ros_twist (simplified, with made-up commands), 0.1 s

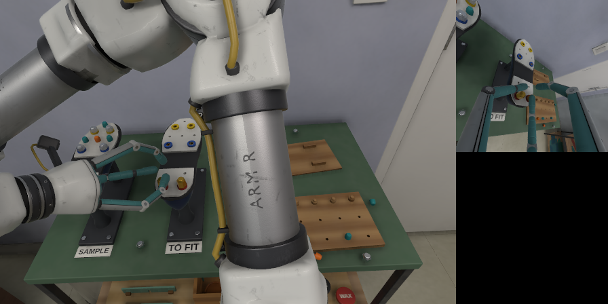R 464 -27 213, 68 -52 -51, -36 -85 38, 22, tips 0 -18 199, 14 8 199, -15 9 199. Base. Camera 87 -177 590, 74 3 -67, -2 -100 -6

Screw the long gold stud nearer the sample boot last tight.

twist: {linear: {x: 0.000, y: -0.001, z: -0.011}, angular: {x: 0.16, y: 0.63, z: 0.21}}
gripper: {position: 0.022}
thumb: {thumb_x: 0.000, thumb_y: 0.000, thumb_z: 0.000}
index: {index_x: 0.000, index_y: 0.000, index_z: 0.000}
middle: {middle_x: 0.000, middle_y: 0.000, middle_z: 0.000}
cmd_vel: {linear: {x: 0.000, y: 0.000}, angular: {z: 0.00}}
